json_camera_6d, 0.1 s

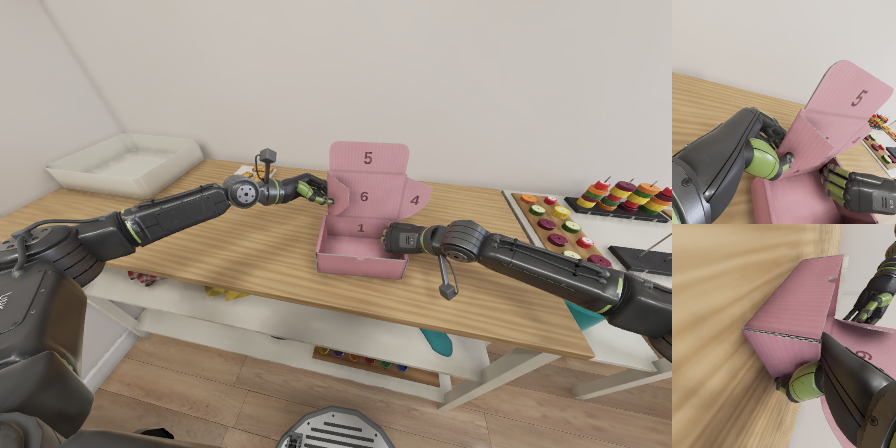R 173 58 632, 19 7 98, -98 -3 19, 7, tips 14 36 124, 21 58 125, 4 58 125, -13 56 122, -28 58 109. L -14 -69 597, 88 42 23, -13 67 -73, 12, tips 15 -36 122, 21 -63 124, 4 -63 124, -13 -63 122, -27 -65 109. Base. Head 8 43. Camera 496, 0 -73 -68
{"right": {"position": [0.173, 0.058, 0.632], "rotation": [-0.045, 0.997, -0.065, -0.981, -0.032, 0.192], "gripper": 0.007, "thumb": [0.014, 0.036, 0.124], "index": [0.021, 0.058, 0.125], "middle": [0.004, 0.058, 0.125], "ring": [-0.013, 0.056, 0.122], "little": [-0.028, 0.058, 0.109]}, "left": {"position": [-0.014, -0.069, 0.597], "rotation": [0.462, -0.606, -0.647, -0.132, 0.675, -0.726], "gripper": 0.012, "thumb": [0.015, -0.036, 0.122], "index": [0.021, -0.063, 0.124], "middle": [0.004, -0.063, 0.124], "ring": [-0.013, -0.063, 0.122], "little": [-0.027, -0.065, 0.109]}, "base": [0.000, 0.000, 0.000], "head": [0.138, 0.750]}

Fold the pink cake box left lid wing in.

{"right": {"position": [0.177, 0.068, 0.642], "rotation": [-0.037, 0.999, -0.027, -0.980, -0.031, 0.196], "gripper": 0.000, "thumb": [0.015, 0.043, 0.121], "index": [0.021, 0.055, 0.124], "middle": [0.004, 0.058, 0.124], "ring": [-0.012, 0.055, 0.121], "little": [-0.028, 0.057, 0.109]}, "left": {"position": [-0.042, -0.069, 0.599], "rotation": [0.462, -0.607, -0.647, -0.134, 0.673, -0.727], "gripper": 0.036, "thumb": [0.015, -0.019, 0.123], "index": [0.021, -0.076, 0.125], "middle": [0.004, -0.074, 0.125], "ring": [-0.013, -0.074, 0.122], "little": [-0.027, -0.077, 0.109]}, "base": [0.000, 0.000, 0.000], "head": [0.137, 0.750]}
